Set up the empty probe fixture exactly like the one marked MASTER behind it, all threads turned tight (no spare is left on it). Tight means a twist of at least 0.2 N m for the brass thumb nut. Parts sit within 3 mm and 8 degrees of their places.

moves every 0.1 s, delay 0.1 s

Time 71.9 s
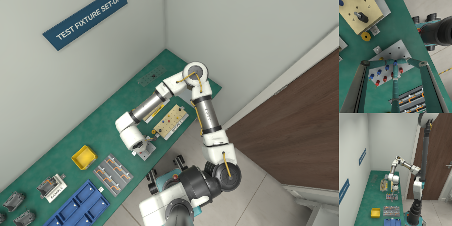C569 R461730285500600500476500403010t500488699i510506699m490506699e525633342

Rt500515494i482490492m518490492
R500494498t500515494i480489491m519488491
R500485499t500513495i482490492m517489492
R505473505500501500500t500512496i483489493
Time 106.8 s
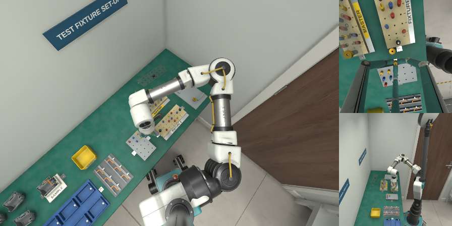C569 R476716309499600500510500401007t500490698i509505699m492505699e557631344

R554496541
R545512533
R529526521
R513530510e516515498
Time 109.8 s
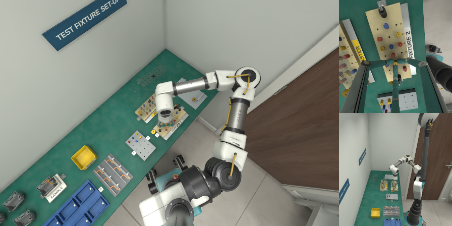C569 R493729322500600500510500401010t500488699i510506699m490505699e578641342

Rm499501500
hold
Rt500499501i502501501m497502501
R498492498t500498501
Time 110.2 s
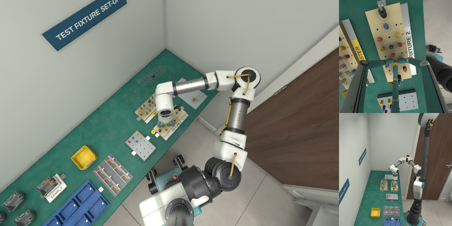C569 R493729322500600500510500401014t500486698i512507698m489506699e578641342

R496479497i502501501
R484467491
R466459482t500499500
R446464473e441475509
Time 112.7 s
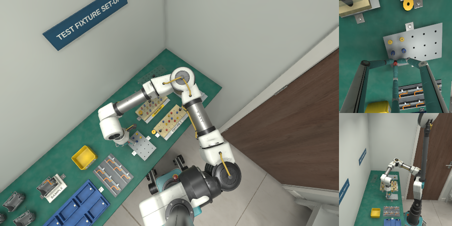C569 R439730295500600500510500401010t500487699i510506699m491505699e513637339

R500498499
R500490499t500509496i488493495m513493494
R502480500t500508497i489494496m511493496
R512468506t500507498i490494496m510494496
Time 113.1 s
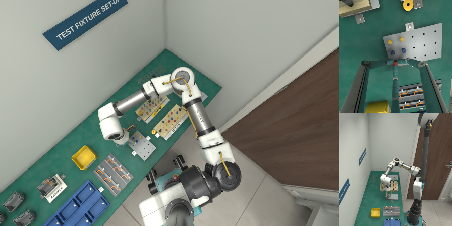C569 R439728295500600500510500401007t500489698i508505699m492505699e513636339

R527462515t500509497i488493495m512493495
R546467526
R562478535e574490514
R571489540t500508497e587497513
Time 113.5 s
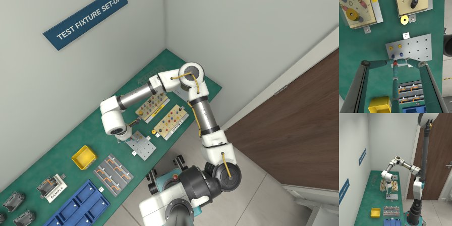C569 R449717301500600500510500401007t500489698i508505699m492505699e530631343

R575496542e591504508
R574503541e589510502
R569509538
R551519528t500509497i487493495m513492494
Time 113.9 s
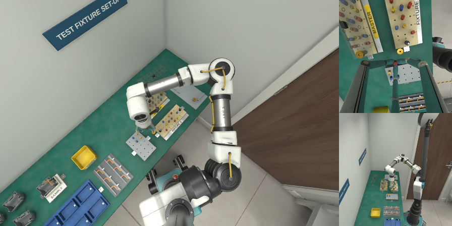C569 R473716315499600500510500401007t500489698i508505699m492505699e560633344

R532526517
R514523506
hold
R500503499
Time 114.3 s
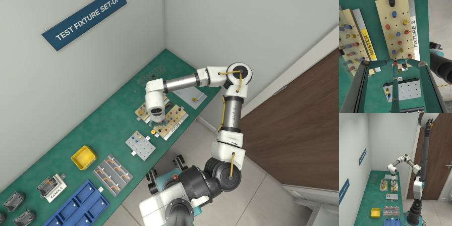C569 R484724321500600499510500401007t500489698i508505699m492504699e568638343

hold
hold
R499501499
R499502498
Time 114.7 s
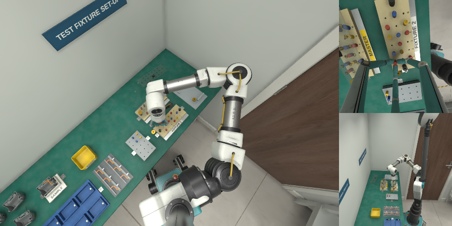C569 R484725321500600500510500401007t500489698i508505699m492504699e568638344

R499505498
R500506499
R500509499
R500510499
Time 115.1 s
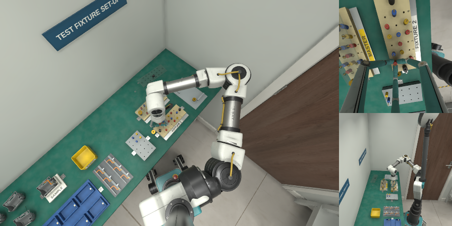C569 R484727321500600500510500401007t500489698i508505699m492504699e568639344

R500508499
hold
hold
hold
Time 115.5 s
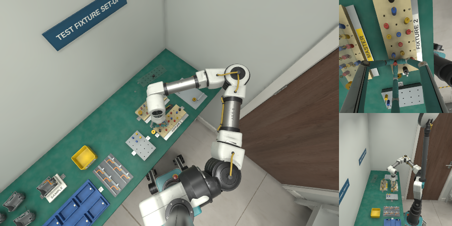C569 R484729321500600500510500401007t500489698i508505699m492504699e568640344

Rt500505499i494496498m507496498
Rt500499500i500500501m501500500
Ri501500500m499500500
Rt500498500i501501500m499501500
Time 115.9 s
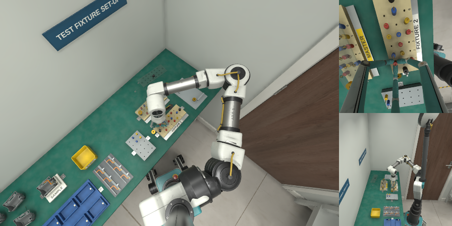C569 R484729322500600500510500401010t500488699i509506699m491505699e568640344

Rt500498500i502501500m498501500
Rt500498500i502501500
Rt500499500
Rt500501500m499501500
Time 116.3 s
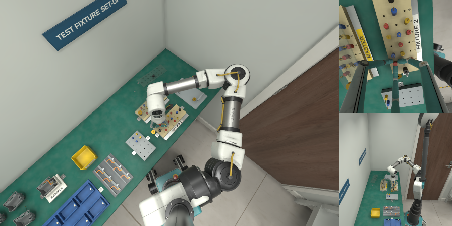C569 R484729321500600500510500401013t500486699i511507699m490506699e568640344

R498492498
R497480497500501500500
R487467490500503500500t500499500i502501500m498501500e491483499
R473459480500507500500t500498500m497501500e474476500
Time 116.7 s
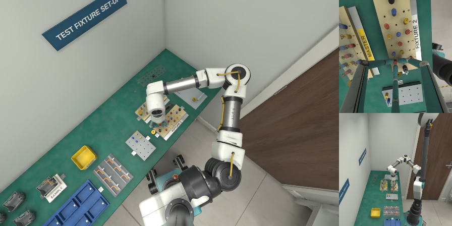C569 R483724321500600500509500400014t500486699i512507699m488507699e567638344

R457462468500510500500t500498501i502501500e452473501
R443472458500512500500t500498501e433476500
R437488452500513500500
R433499450500513500500
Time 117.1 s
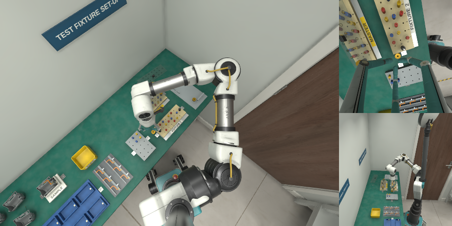C569 R466714309500600500497500400019t500484699i514508699m486508699e546629344

R441514455500512500500
R456531465500509500500
R473540478
R488539490500503501500
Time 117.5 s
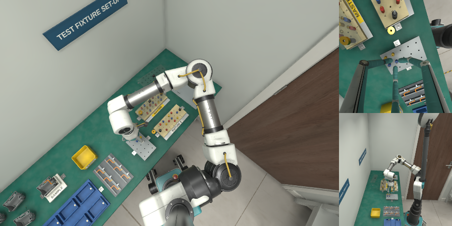C569 R451722297501600500485500401019t500484700i514508699m486508699e524632342

R496527496
hold
R500505499
hold
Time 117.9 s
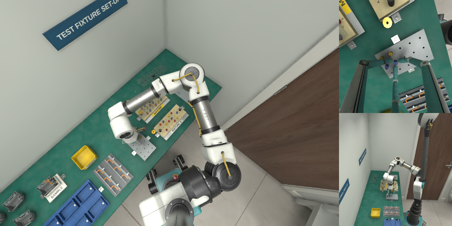C569 R449729296500600500484500401019t500484700i514508699m486508699e522635342

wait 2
Rt500503500i498499500m502499500
Rt500505500i496498500m504498500
hold
Rt500503499i497498499m503499499
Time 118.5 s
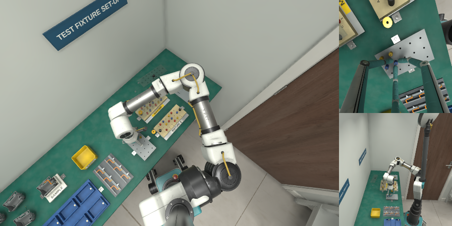C569 R449730296500600500484500401013t500488700i511507699m489506699e522635342

R500498498t500508497i490494496m510494496
R500491498t500509497m510494496
R501482499i490494497
R506470502500501500500m509495497e513483499
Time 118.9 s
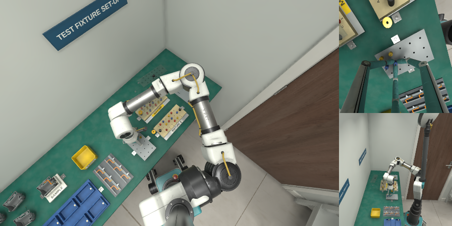C569 R450728296500600500484500401008t500490699i509506698m491505698e522634342

R514461506500503500500
R532460514500505500500t500506498i491494496
R549465521500507500500i492495497m508495497
R562477527500509500500t500505498i493495497m508496497
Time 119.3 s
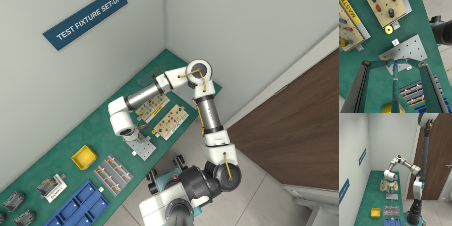C569 R456716299500600500480500402007t500490699i509506699m491505699e535627343

R569487530500510499500
R571495530500511499500e587505497
R570501530500511499500t500506498
R565512528500510499500i491495496m509495497
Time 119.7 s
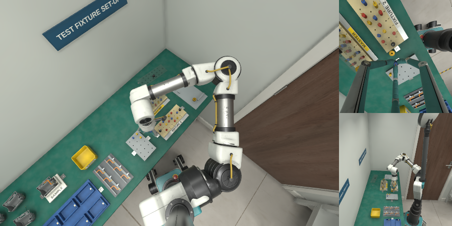C569 R479712309499600500469500405008t500490698i509505699m491505699e564628342

R558523524500508499500t500507498
R540531517500506499500
R522531509
R508522502
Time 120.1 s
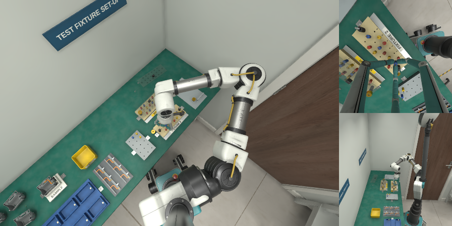C569 R496721318499600499460499408007t500490699i509505699m491505699e581637340

hold
hold
hold
R499499499
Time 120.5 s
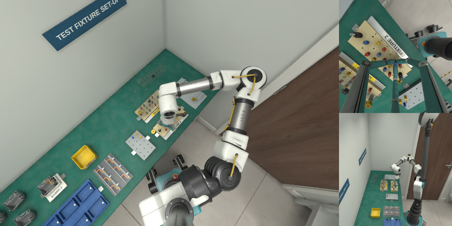C569 R497725318500600500460500409007t500490699i509506699m491505699e581638340

hold
hold
R500501499
R500503500
R500506500500500501500
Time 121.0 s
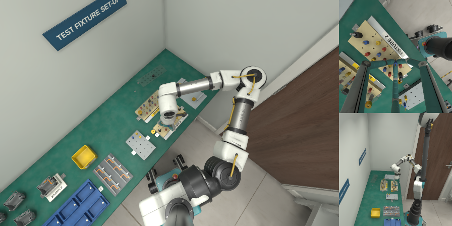C569 R497725318500600500460500409007t500490699i509506699m491505699e582638340

R500507499
R500509499e504503499
R500510498
hold
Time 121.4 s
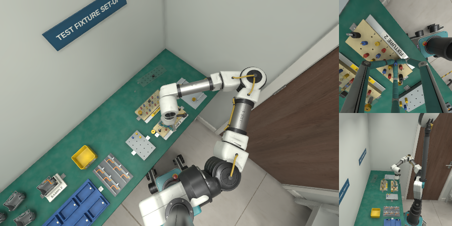C569 R498729318499600500460499409007t500490699i509506699m491505699e582639339

R500503499
hold
hold
Rt500503499i495497498m505497498
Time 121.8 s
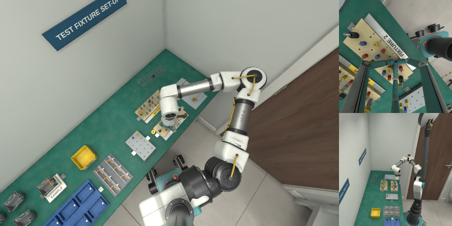C569 R498729318499600500460499409008t500490699i509506699m491505699e582639340

Rt500499500i500500501m500500501
Ri501500500m499500500
Rt500498500i501501500m499501500
Rt500498500i502501499m498501499
Rt500497500m498501500
hold
Rt500498500i502501500m498501500
R498492498i502501501
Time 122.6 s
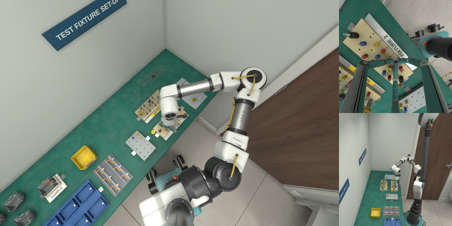C569 R498729318499600500460499409016t500485699i512507698m487507699e582639339

R496480497t500498501
R485468494501499500500m499501501
R468460489501497499500
R448463483500495499500e444475511
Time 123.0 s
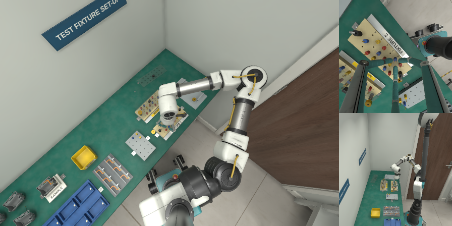C569 R493721317499600500461500408020t500483700i514508699m486508700e578635340

R432473478500494499500e426476512
R424485475500493500500
R421493474500493500500
R421499474500493500500
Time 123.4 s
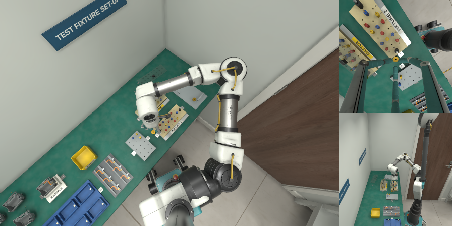C569 R470713309500600500468500405020t500483700i514508699m486508700e550627343

R421504474500493501500
R431516477500494501500
R448532482500495501500
R468540489
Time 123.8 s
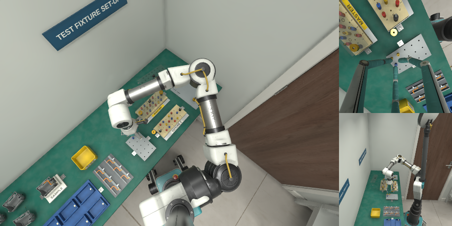C569 R448718302501600500475500403020t500483700i514508699m486508700e525630341

R485538494e483518500
R495527498e494512501
hold
hold
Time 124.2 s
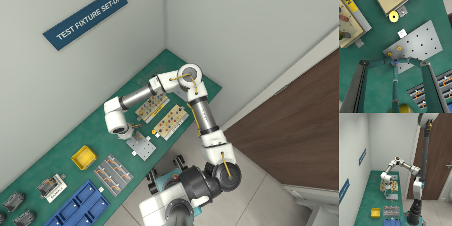C569 R444729301500600500476500403020t500483700i514508699m486508700e520635341

hold
hold
Rt500503500i498498500m503498500
Rt500506500i496497500m505497500
Rt500501500i499499500m502499500
